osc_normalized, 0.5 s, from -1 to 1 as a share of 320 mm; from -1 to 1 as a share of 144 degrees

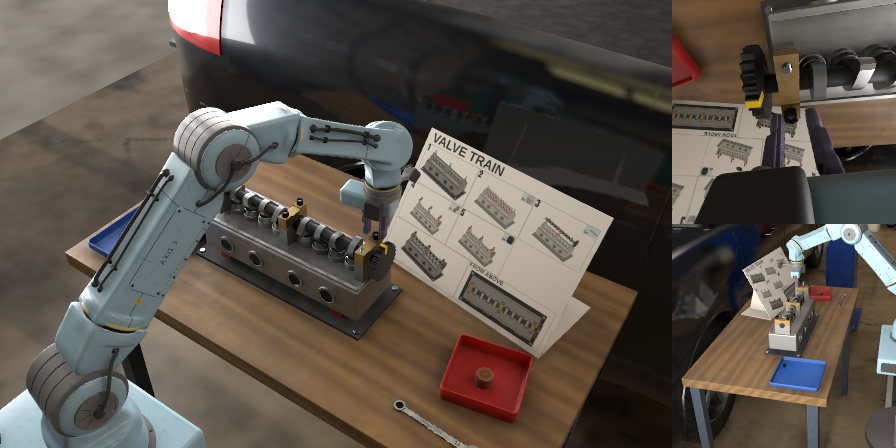R 625 -173 194, 0 0 -100, -10 99 0, 22. Base. Camera -224 -666 1030, 63 44 -64, 57 -82 0

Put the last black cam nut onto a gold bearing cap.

[-0.013, 0.216, 0.111, 0.000, -0.001, 0.175, 0.39, 0.000, 0.000, 0.000]
